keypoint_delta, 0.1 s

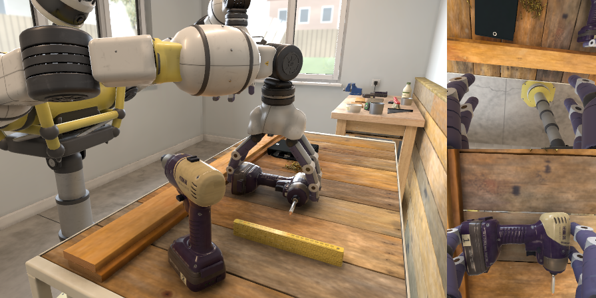R 153 345 805, 5 99 13, 91 1 -42, 202, tips 30 -125 229, 29 114 235, -29 117 234, -29 -124 227. L 47 133 1181, 0 100 0, -39 0 -92, 202, tips 29 117 235, 29 -117 235, -29 -117 235, -29 117 235. Camera 1289, 0 30 96, 100 -1 0

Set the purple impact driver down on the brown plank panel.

R497510501510505498502495502t500517506i500473506m500471508r500523508 L500500500
